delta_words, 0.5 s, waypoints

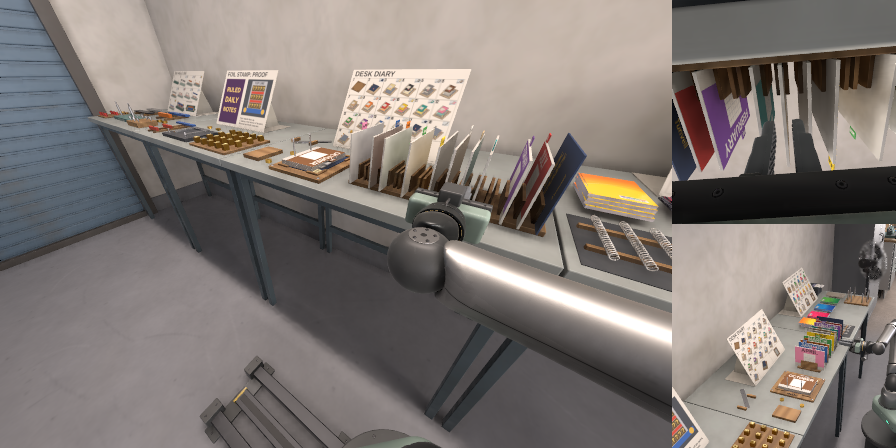R 228 185 380, 57 0 82, -82 1 57, 16. Base. Head -9 34. Camera 256, 0 56 83, 100 0 0

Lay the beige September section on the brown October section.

R right 20 away 29 tipaway 0 B500500500
